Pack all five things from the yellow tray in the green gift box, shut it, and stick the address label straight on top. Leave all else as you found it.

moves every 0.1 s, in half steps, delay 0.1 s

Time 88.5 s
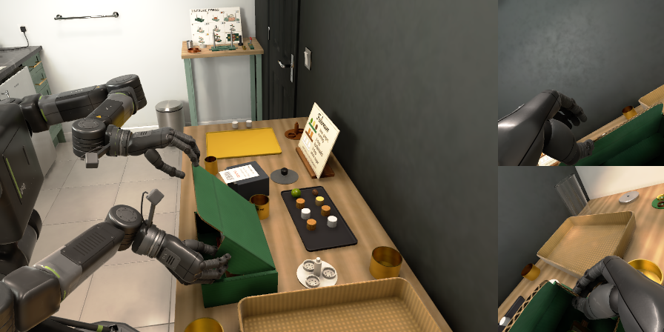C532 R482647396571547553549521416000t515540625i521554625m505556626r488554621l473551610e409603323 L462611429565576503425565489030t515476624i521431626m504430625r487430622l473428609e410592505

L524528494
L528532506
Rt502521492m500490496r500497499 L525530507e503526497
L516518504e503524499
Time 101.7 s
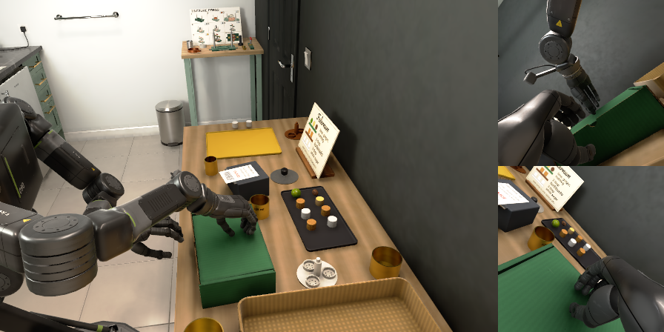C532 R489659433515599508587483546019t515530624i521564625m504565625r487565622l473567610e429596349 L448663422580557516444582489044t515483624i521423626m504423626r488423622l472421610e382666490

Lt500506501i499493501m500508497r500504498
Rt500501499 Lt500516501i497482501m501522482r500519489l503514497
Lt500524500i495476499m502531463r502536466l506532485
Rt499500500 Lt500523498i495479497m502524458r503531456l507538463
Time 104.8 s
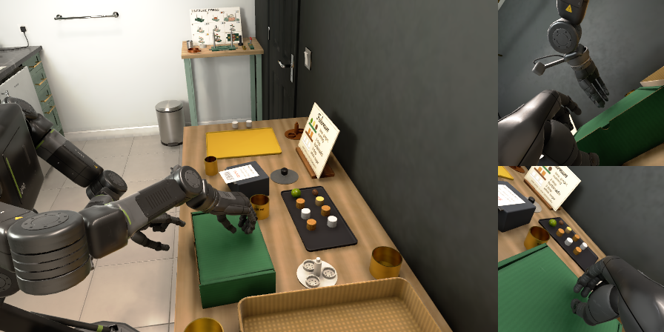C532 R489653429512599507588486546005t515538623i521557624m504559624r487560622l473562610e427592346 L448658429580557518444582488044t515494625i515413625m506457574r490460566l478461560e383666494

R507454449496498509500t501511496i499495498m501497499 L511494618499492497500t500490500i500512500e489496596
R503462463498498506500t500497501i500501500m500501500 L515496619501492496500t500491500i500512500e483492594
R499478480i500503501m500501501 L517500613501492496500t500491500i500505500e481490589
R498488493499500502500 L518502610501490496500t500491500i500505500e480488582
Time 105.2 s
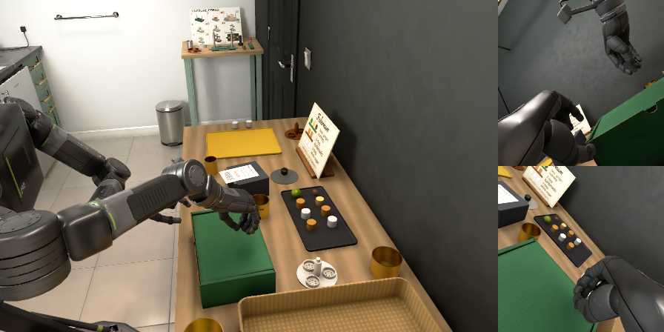C532 R490645419507600506588492548001t516541622i521556624m504558624r487560622l473562610e423588341 L451657453580556522446583485023t515481625i515428626m506457574r490460566l478461560e381665512

L521502608501490498500t500497499i500506499e477484579
L523502614503490499500t501485496i502521495m500500498r500500498l501499498e472480579
L527500615501492498500t500497499i500503499m500499500r500501500l501500500e470474579
L527500615501494498500t502484496i502512496m500500499r500500499l500500498e468470578
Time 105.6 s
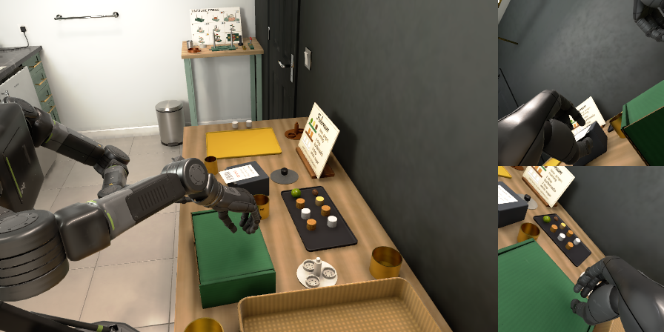C532 R491645419506600505588492548010t515535624i521559625m504559625r487560622l473562610e422587340 L456658475579555527448584483005t515469623i516442623m506457573r490459565l479461559e376662529

L530504612501494498500t500506502i499490503m500500501r500500501l500500501e469470570
L532514602501494498500m500500501e472474558
L531524576
L526532549498496499500
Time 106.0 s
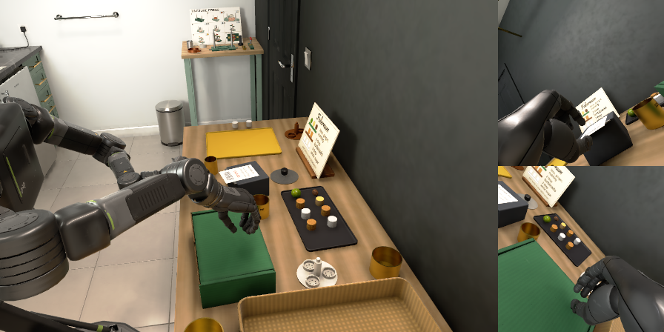C532 R490645419506600505588492548010t515535624i521559625m504559625r487560622l473562610e422588340 L463660496579554531450584481011t515471624i516435626m506456574r490460566l479461560e370656543

L516524521
hold
L498498499
hold
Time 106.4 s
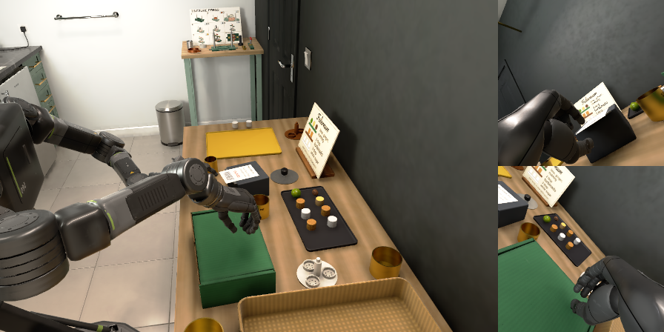C532 R490645419506600505588492548010t515535624i521559625m504559625r487560622l473562610e422587340 L466664500578554531450584480014t515474624i516433626m506456574r490460566l479461560e369656545

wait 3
L496496500
L494496500
hold
hold
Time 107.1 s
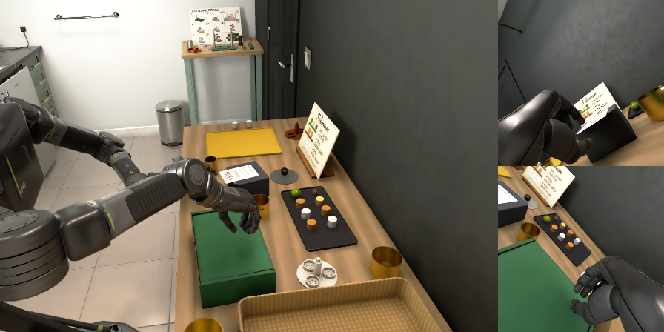C532 R490645419506600505588492548010t515535624i521559625m504559625r487560622l473562610e422587340 L465663500578554531450584480014t515474624i516433626m506456574r490460566l479461560e368656545

R497498501
hold
L504498501501500498500
L517498506
L530500511503500499500
L537500516
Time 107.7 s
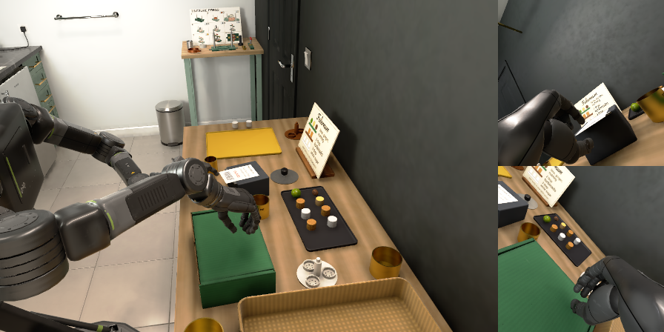C532 R490645419506600505588492548010t515535624i521559625m504559625r487560622l473562610e422588340 L468663501579553532451585480014t515474624i516433626m506456574r490460566l479461560e369656545

L537500516e518488498
L533496515
L525496512
L514498508
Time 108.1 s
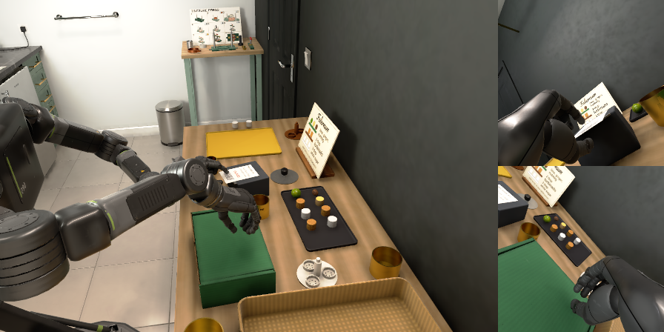C532 R490645419506600505588492548010t515535624i521559625m504559625r487560622l473562610e422588340 L475664504579553532451585481014t515474624i516433626m506456574r490460566l479461560e372654544

hold
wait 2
Lt500494500i500506500
hold
Lt500494500i500507500
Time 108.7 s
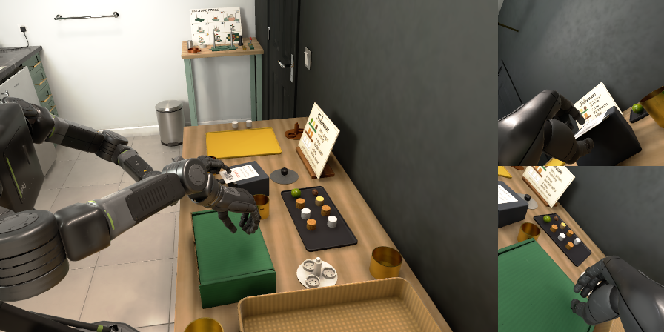C532 R490645419506600505588492548010t515535624i521559625m504559625r487560622l473562610e422588340 L477664504579553532451585481012t515473625i516434626m506456574r490460566l479461560e373654544

Lt500495500i501507500
Lt500495500i501507500
Lt500495500i501507500
Lt500495500i501506499
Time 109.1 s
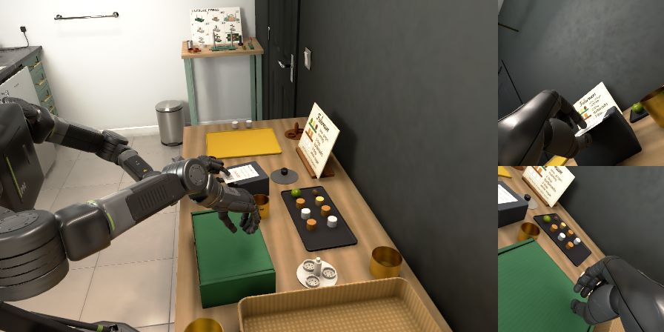C532 R490645419506600505588492548010t515535624i521559625m504559625r487560622l473562610e422588340 L477664504579553532451585481001t515465625i516443626m506456574r490460566l479461560e373654544

Lt499495500i500504499
L497498501t500494499i500502499
Lt500497499i500504499
Lt501494498i502510497m500500499r500500499l500500499
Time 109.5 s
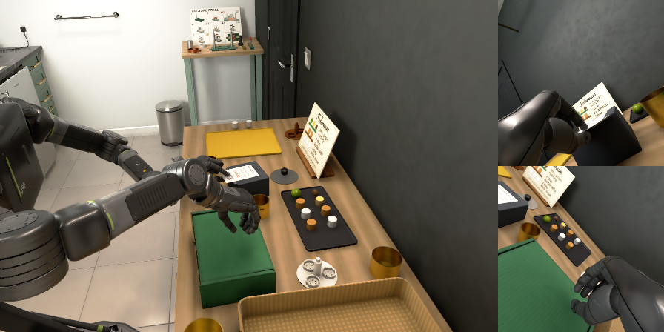C532 R490645419506600505588492548010t515535624i521559625m504559625r487560622l473562610e422588340 L476663504579553532451585481000t515462625i516445626m506456574r490460566l479461560e373654544

Lt501491497i503515495m500500497r500500497l500500497
Lt501489496i502515494l501500497
Lm500500497r500500497
Lm500500497r500500497l501499498
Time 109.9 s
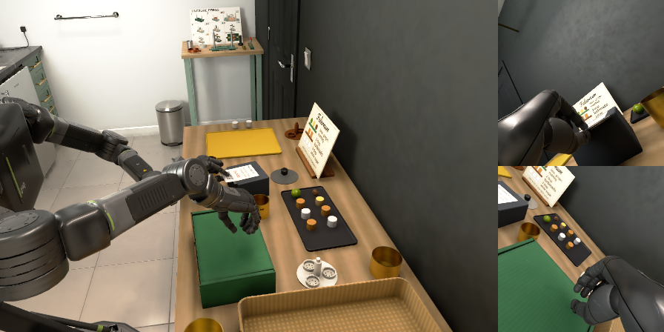C532 R490645419506600505588492548010t515535624i521559625m504559625r487560622l473562610e422588340 L476663504579552532451585481000t515460624i517447626m506456572r490460563l479461557e373654544

Lm500500497l500500498
Li502513495m500500497r500500497l500500498
Lm500500497r500500497l500500498
L497490501
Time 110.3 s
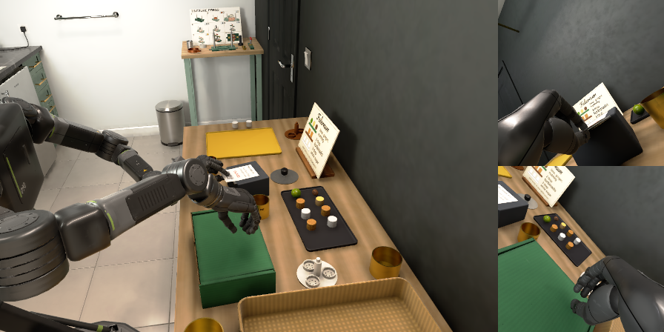C532 R490645419506600505588492548010t515535624i521559625m504559625r487560622l473562610e422588340 L477663504579552532451585481000t515460624i516447626m506456568r490460560l479460555e373654544

L497478501m500500497r500499497l500499498
L496466500i503514495m500500497l500499498
L494462498500502500500
L494458498m500499498r499499499l500499499
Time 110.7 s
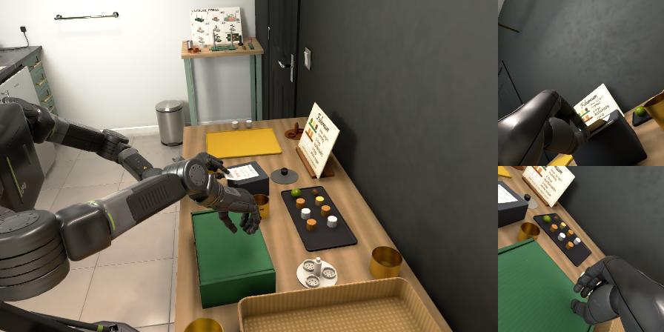C532 R491645419506600505588493548010t515535624i521559625m504559625r487560622l473562610e422588340 L477660505579553532451585481000t515459624i517448625m506456565r491459557l479459552e374653544

L496458499e510482508
L499458497e512482507
L500460494i500511496r500498499e512484502
L501460492e511488500
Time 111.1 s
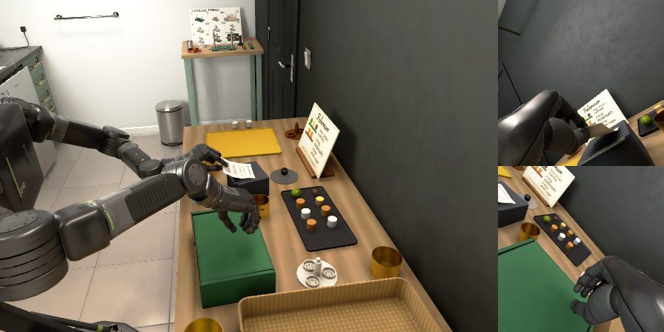C532 R490645419506600505588492547010t515535624i521559625m504559625r487560622l473562610e422588340 L476652504579553531451585482000t516459624i519449625m506455563r490458556l478458551e375650546

L500460489498502499500e511488498
L497462484e514490497
R496498499 L500460478t502489497i501510496
R501494479496502505500 L501456458501502498500
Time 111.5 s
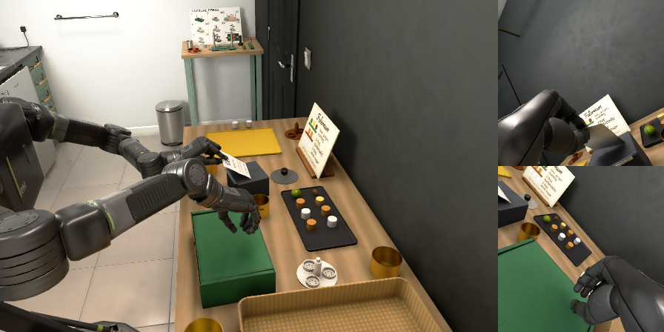C532 R490645419506600505588492548010t515535624i521559625m504559625r487560622l473562610e422587340 L477645501579553530451585481000t515460624i518450625m506455563r490457556l478458551e378647545

R509488454491502512500 L506452434501504498500
R515484427486504520500 L506460410501506498500e552494443
R516484412483504528500 L508472394e555496429
R513486421486502525500 L507486387500506500500t503488496i501507497e549502420
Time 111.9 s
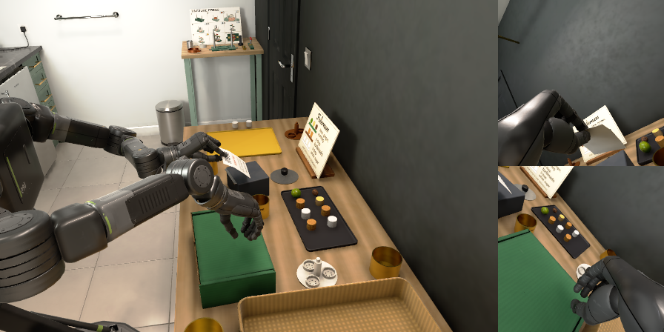C532 R492644410498600500589502546010t515535624i521559625m504559625r487560622l473562610e421587339 L478636489580552529451585483000t515461625i517451625m506455563r490457556l478458551e385646538

R508488439489502517500 L505494386500508500500e543504416
R503492465 L504496388500510500500e537502420
L501492389500510500500e533496418
L504494388500510500500e530494415
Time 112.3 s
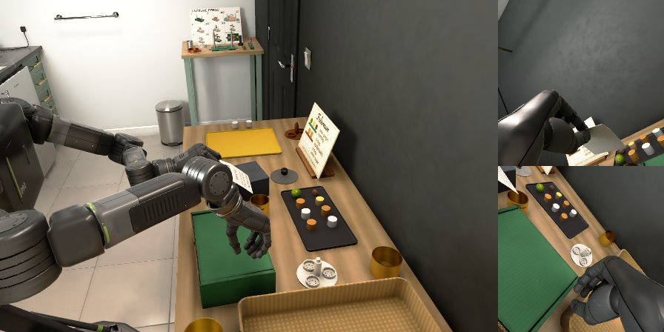C532 R494642397485599493588517544010t515535624i521559625m504559625r487560622l473562610e420586338 L480635466582552525450585485000t515461625i517451625m506455563r490457556l478458551e394647521

L505498386500510500500e530484415
L507506387499510502500e537464420
L507510391499508502500e539444425
L506512412e532446433
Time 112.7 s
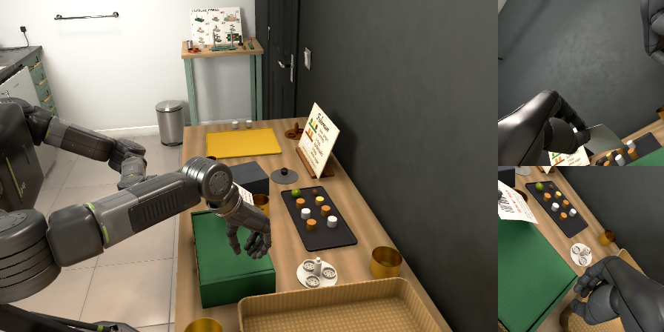C532 R494642397485599492588517544010t515535624i521559625m504559625r487560622l473562610e420586338 L481635443583553519449585489000t515461625i517451625m506455563r490457556l478458551e401643505

L501512434500504500500e517468444
L498508465e505488465
hold
L497498501498500499500
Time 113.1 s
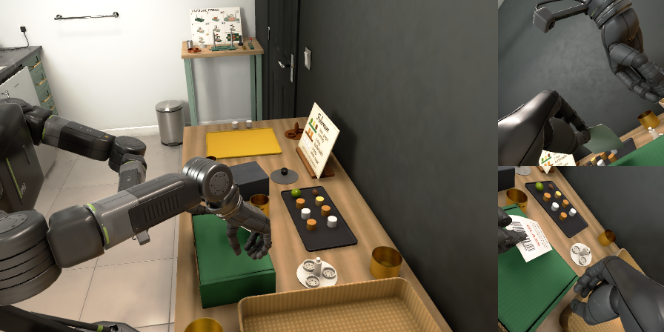C532 R494642397485599492588517544010t515535624i521559625m504559625r487560622l473562610e420586338 L482638428583553517448585490000t515461625i517451625m506455563r490457556l478458551e405636494

L499498504
hold
L497498501498498499500
L493500502490494498500
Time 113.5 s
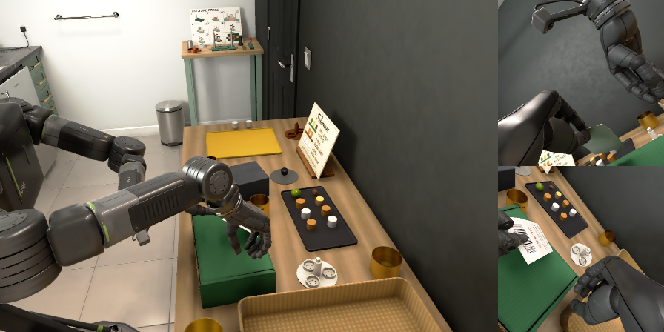C532 R494642397485599492588517544010t515535624i521559625m504559625r487560622l473562610e420586338 L482638428583553517448585490000t515461625i517451625m506455563r490457556l478458551e405636493

L490504503482492497500
L488506504478490496500
L490508505479488494500
L491508501483490494500t504487495i501506497
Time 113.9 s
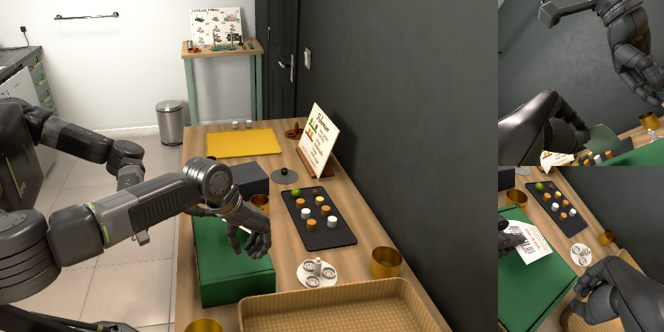C532 R494642397485599492588517544010t515535624i521559625m504559625r487560622l473562610e420586338 L481639428583553516450584479000t515461625i517451625m506455563r490457556l478458551e403638491

L493512502489494494500
L493520502494498498500
L491530501
L487530499499500504500
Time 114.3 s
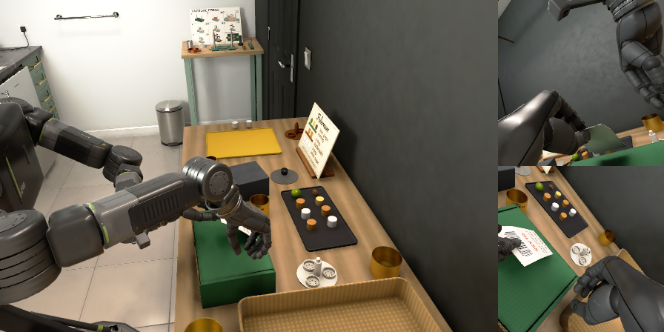C532 R494642397485599492588517544010t515535624i521559625m504559625r487560622l473562610e420586338 L480642428584552515454583469000t515461624i517451625m506455563r490457556l478458551e402642488

L484530498498500506500e495510496
L480528497499500508500
L479528499499500508500
L481528499499500508500
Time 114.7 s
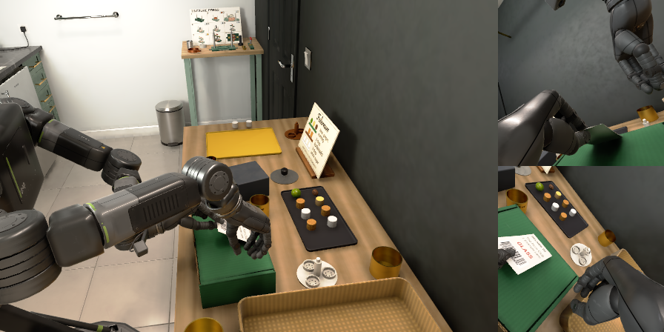C532 R494642397485599492588517544010t515535624i521559625m504559625r487560622l473562610e420586338 L478649428582555515451581468000t515461624i517451625m506455563r490457556l478458551e400644488

L485524499498500506500
L491514501499500504500
hold
L497498501
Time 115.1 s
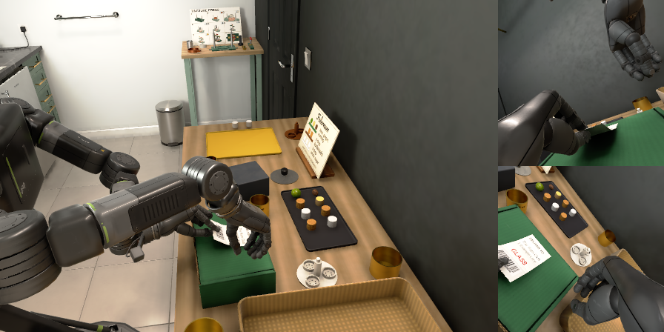C532 R494642397485599492588517544010t515535624i521559625m504559625r487560622l473562610e420586338 L475654427580559514448579468000t515461624i517451625m506455563r490457556l478458551e399647488

hold
R497498503
R496502526498496499500
R496508556494490498500
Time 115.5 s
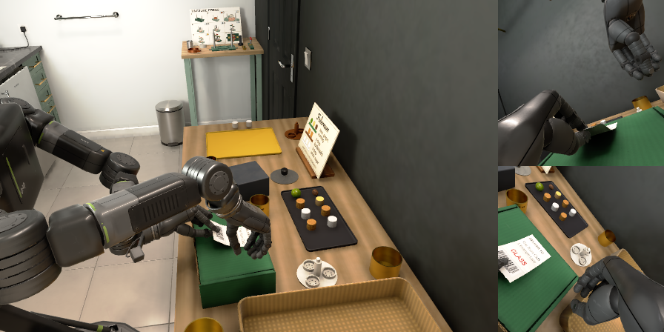C532 R494642397485599492588517544010t515535624i521559625m504559625r487560622l473562610e420586338 L475654427580559514448579468000t515461624i517451625m506455563r490457556l478458551e399647488

R494512588490486498500
R496514607488486498500
R497520608493486502500
R502530595499486508500e537508576
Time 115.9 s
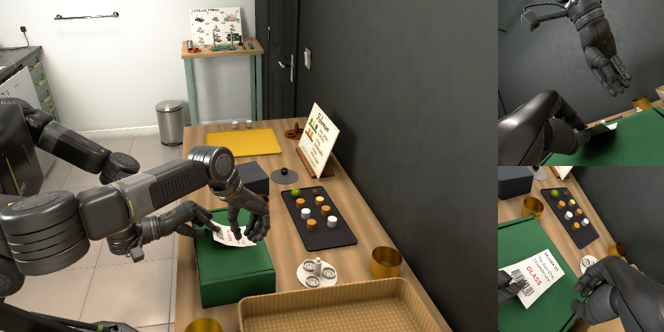C532 R494645414487598485584519551010t515535624i521559625m504559625r487560622l473562610e427585348 L475654427580559514448579467000t515461624i517451625m506455563r490457556l478458551e399647488

R504544574504482512500
R504554557505478510500
R501552537503480508500
R499540519501488503500
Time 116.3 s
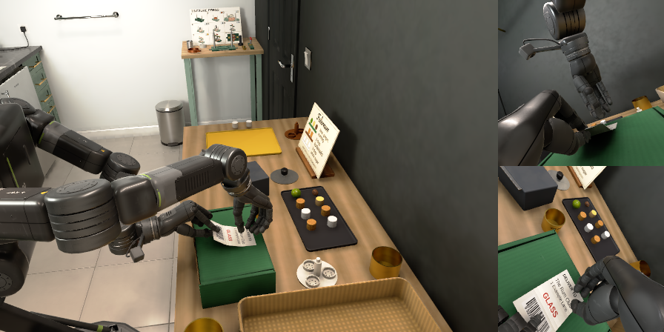C532 R495654429482597484575524562010t515535624i521559625m504559625r487560622l473562610e434589362 L475654427580559514448579468000t515461624i517451625m506455563r490457556l478458551e399647488

R497530507
R497524503
R496516500
hold
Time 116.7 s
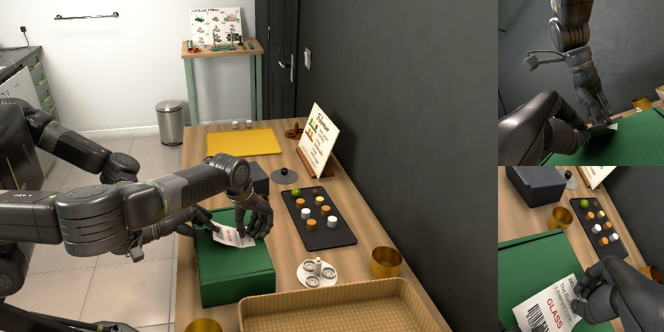C532 R495660430482597484573524564007t515535624i521556624m504557624r487560622l473562610e435593364 L475654427580559514448579468000t516461624i517451625m506455563r490457556l478458551e399647488

Ri500504502m500503501
Ri500505502
Ri501506503m500504502
Ri501507503m500505502 Lt502492497i500503499
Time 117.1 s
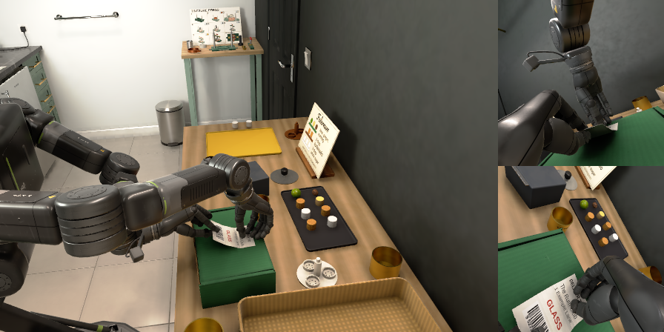C532 R495660430482597485573523564007t515534624i521555624m504557624r487560622l473562610e435593364 L475654427580559514448579468000t516461624i517451625m506455563r490457556l478458551e399647488

Ri501508503 Lt500499500i500501500
R494512498i501509503m500505502 Lt500501500i500499500
Lt500502500i500498500
Ri501510502 Li500498501
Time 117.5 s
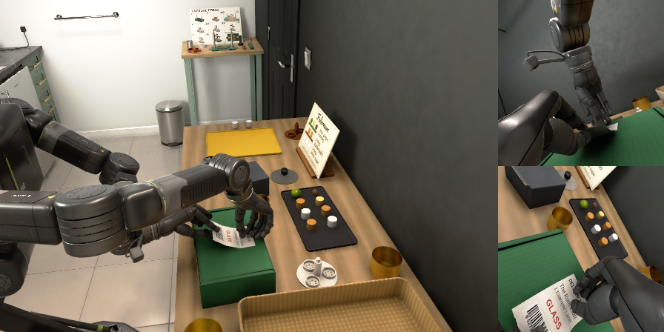C532 R495660430482597485573523564007t515534624i521555625m504558625r487560622l473562610e435593364 L475654427580559514448579468000t515463625i517451625m506455563r490457556l478458551e399647488

Ri501511503m500505503 Lt501502499i500496501
Ri501512503 Lt500507499i498487501m500501503r500502502l500501501
Rm499505503 Lt501514499i498484500m500500506r500501504l501503503
Ri501513503 Lt500516500m500500506r500502507l501502505
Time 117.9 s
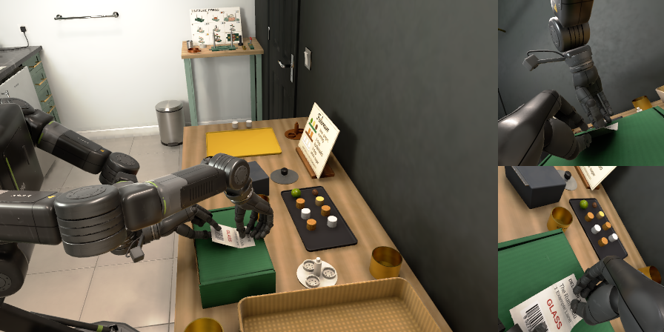C532 R495659430483597485573523564008t515534624i521556625m504559625r487560622l473562610e435593364 L475654427580559515448579468003t515468624i517444626m506456565r490458557l478459552e399647488

Lt501513500m500500503
Ri501514503m499506503 Lt501509500m500500502r500500504l500500502
Ri501515503 Lt502505500m500500502r500500502l500500502
Lt502502500r500500502
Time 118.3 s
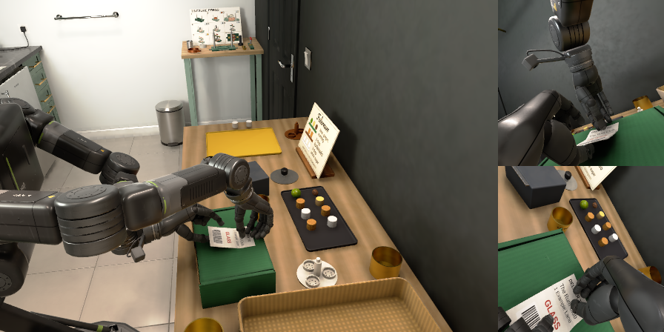C532 R495659430482597484573523564008t515534624i521556624m504558625r487560622l473562610e435593364 L475654428580559515448579468022t514482624i515434625m506456570r490459563l479461556e399647488

Ri501515503m500507503 Lt502500500m500500502r500500502l500500502
Ri501515503 Lt502499500m500500502r500500502l500500502
Lt502498500r500501501
Ri501515503 Lt500496501m500500502r500501501
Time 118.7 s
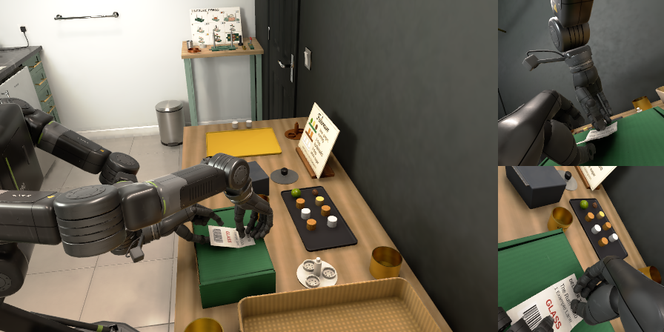C532 R495659430483597485573523564009t515534624i521558625m504559625r487560622l473562610e435593364 L475654427580559514448579468022t516482624i515433625m507456572r490459565l478461559e399647488

Rm500506503 Lt499494501
Ri500515503 Lt499493500
Ri500515504 L502500505t499494500m500501501
hold
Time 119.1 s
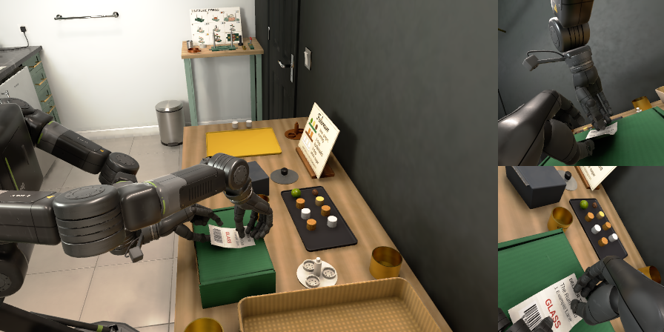C532 R495659430483597485573523564010t515534624i521559625m504560625r487560622l473562610e435593364 L475654427580559514448579468016t515475624i515433625m507456573r490460566l478461559e399647488

Rm500505503 L502500505
Ri501515503
hold
hold
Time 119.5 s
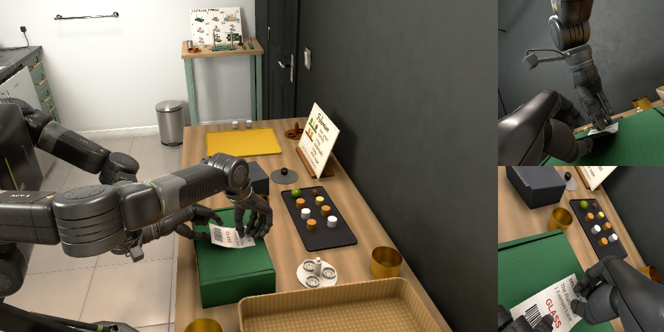C532 R495659430483597485573523565010t515534624i521559626m504560626r487560622l473562610e435593364 L475654427580559514448579468013t515473625i515433625m507457574r490460566l478461559e399647488

L499500502
Ri501516502m500504501 L496498500
L492498499
Rm499504501 L489498500
L487500499
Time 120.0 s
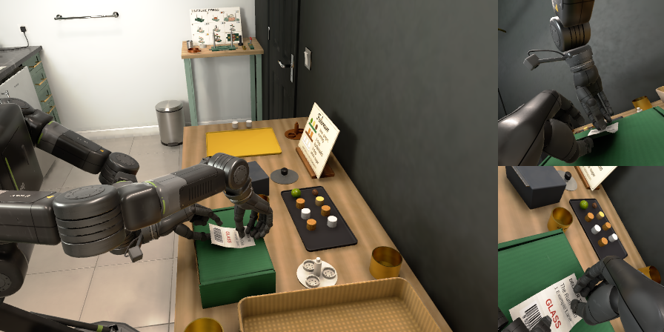C532 R495659430483597485573523565010t515534624i521559625m504560625r487560622l473562610e435593364 L474654427580559514448579468013t515473625i515433625m507457574r490460566l478461559e399647488

Rm499503502 L487498499
Ri502516503 L487498499
Rm500503502 L489498500
L489498500
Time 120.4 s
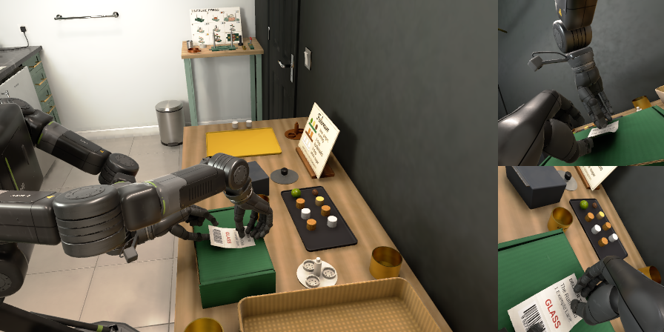C532 R495659430483597485573523565010t515534624i521559625m504560625r487560622l473562610e435593364 L471654427580559514448579468013t515473625i515433625m507457574r490460566l478461559e398648488

L489498500
L487498499e501496498
L491498501
L496498500
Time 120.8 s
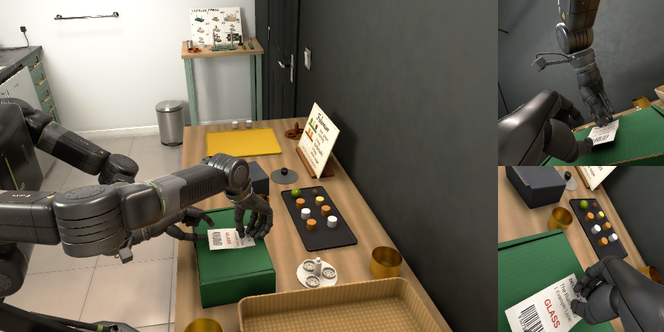C532 R495659430483597485573523564010t515534624i521559625m504560625r487560622l473562610e435593364 L469654426580559514448579468013t515473625i515433625m507457574r490460566l478461559e398648488

L499500502
hold
hold
L477502504503506503500
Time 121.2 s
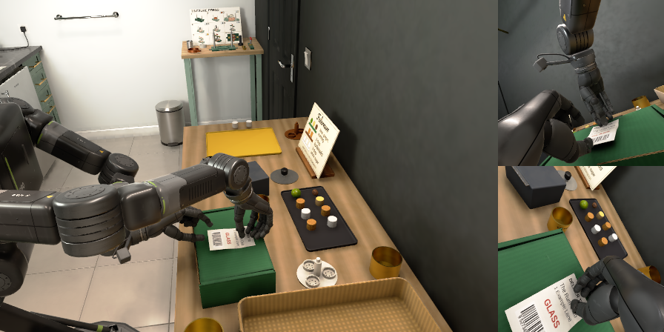C532 R495659430483597485573523564010t515534624i521559625m504560625r487560622l473562610e435593364 L468653426580559514448579468013t515473625i515433625m507457574r490460566l478461559e398648488

L450506507504514506500
Rm500503501 L430520521507522509500e477538560
Ri501517504 L426534532510526512500e465546575
Rm500502502 L435552537514526514500e454552577
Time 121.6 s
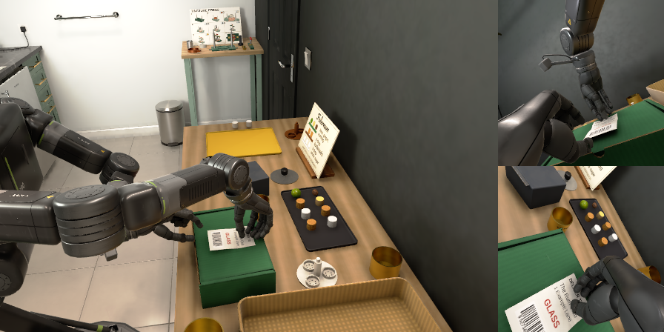C532 R495659430483597485573523564010t515534624i521559625m504560625r487560622l473562610e435593364 L460655427579561509443578475013t515473625i515433625m507457574r490460566l478461559e396652495

L450560535517526513500e458538572
Ri501517503 L477558526515520510500e472518558
L504544519512516507500e489500541
Rm500501500 L521528512e500494522
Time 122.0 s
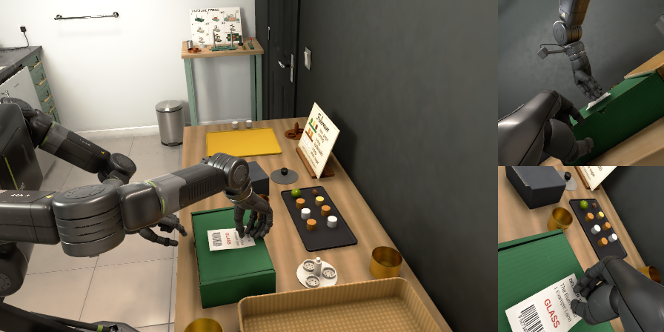C532 R495659430483597485573523564010t515534624i521559626m504560626r487560622l473562610e435593364 L449666434574567503433574493013t515473625i515433625m507457574r490460566l478461559e388659510

R496516500 L526516510
R481514499i501518502 L518504505
R465512497 L509500504
R450514496m500499500 L501498503
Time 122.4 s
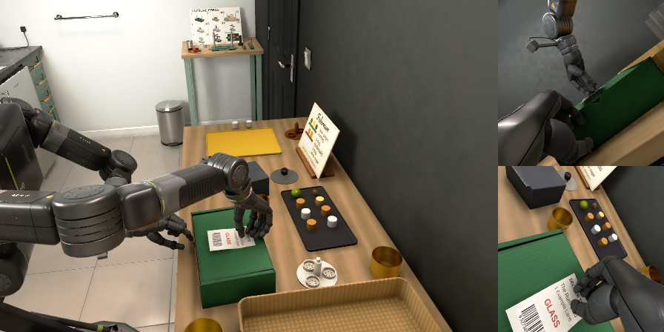C532 R494659430483597485573523564011t515534624i521560626m504561626r487560622l473562610e435593363 L453671435573568502432573498012t515473625i515434625m507457574r490460566l478461559e388658512

R439516496i502511501m500499499
R437518497i503507501 L499498504500500500500
R437518497i503504501 Li499497501
R439518496i503502501e488490476
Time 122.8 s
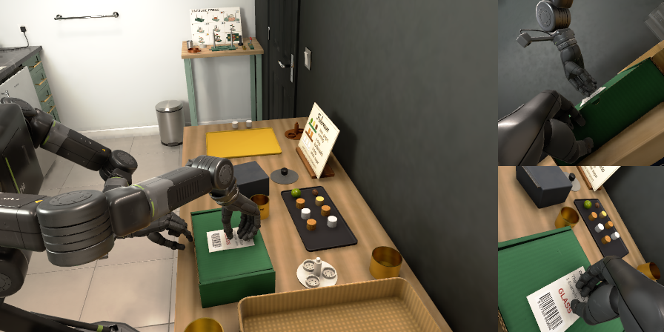C532 R486659428484598485574522564015t515534624i519568626m504560625r487560622l473562610e432591357 L453671435573568502432573498011t515473625i516436625m507457574r490460566l478461559e388658512

R436520493i503496501e487492473 Li499494501
R442522489i502494500 L503498503500500500500
R451518488i502493500 Li498493501
R472504489495502507500i501493499
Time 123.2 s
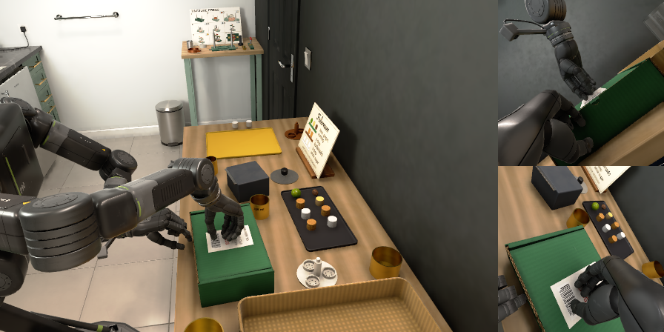C532 R476659428484598486573521564015t515534624i522568627m504560625r487560622l473562610e430588352 L453670435573568502432573498010t515473625i516437625m507457574r490460566l478461559e388658512

R499488491496506505500i500494499 Li498492502
R543478493497512503500i500495499 Li499492502
R579474496499516502500i499497499
R596488496500518500500i499499499 Li499496500
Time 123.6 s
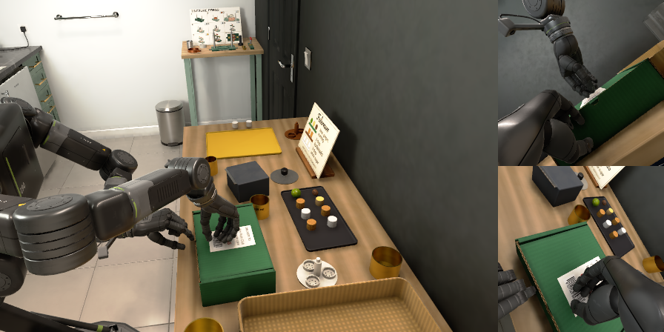C532 R476657426481597485575524561011t515534624i522560626m504560625r487560622l473562610e429588351 L454671435573568502432573498013t515473625i514432626m507457574r490460566l478461559e388658513

R596500496500518500500 Li499497500
R572512497
R543518499 Li500498500
R517518500499500497500 Li500499500
